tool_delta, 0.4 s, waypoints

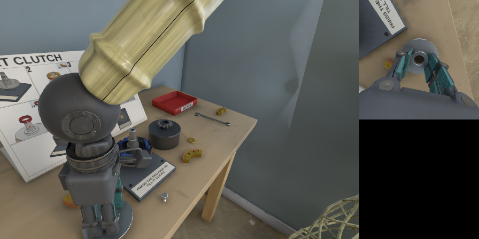R -109 335 189, 0 100 1, 13 1 -99, 40. Camera 375, 5 50 86, 100 -10 0

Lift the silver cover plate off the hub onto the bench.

R500501520500500500513
